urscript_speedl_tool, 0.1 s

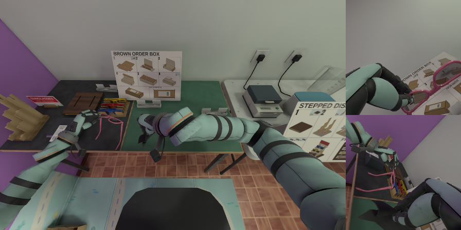R -98 383 208, -22 97 9, -73 -23 64, 0, tips 11 30 105, 18 40 105, 4 39 105. L -338 439 313, 38 56 74, -7 81 -58, 0, tips 13 -34 104, 18 -44 106, 4 -45 105. Base. Head 0 45. Camera 1339, 0 81 59, 100 0 0

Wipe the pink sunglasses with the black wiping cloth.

speedl(in_tool([0.082, 0.075, -0.012, -0.10, 0.08, -0.16]), a=5) # right
rq_move(255) # right
set_thumb([0.000, 0.000, 0.000]) # right
set_index([0.000, 0.000, 0.000]) # right
set_middle([0.000, 0.000, 0.000]) # right
speedl(in_tool([0.041, 0.020, -0.016, 0.68, 0.30, 0.23]), a=5) # left
rq_move(253) # left
set_thumb([0.000, 0.000, 0.000]) # left
set_index([0.000, 0.000, 0.000]) # left
set_middle([0.000, 0.000, 0.000]) # left
set_base([0.000, 0.000, 0.00])
set_head([0.00, 0.00])
